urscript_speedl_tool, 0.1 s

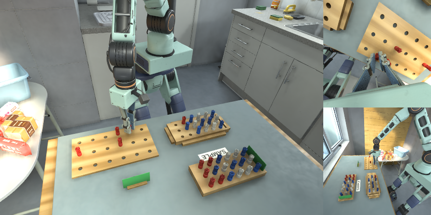R -100 511 519, 0 100 0, -44 0 -90, 13. Base. Camera 563, 2 63 78, 100 -4 0

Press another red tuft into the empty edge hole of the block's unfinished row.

speedl(in_tool([0.006, -0.003, -0.145, 0.00, 0.00, 0.00]), a=5)
rq_move(255)
set_base([0.000, 0.000, 0.00])
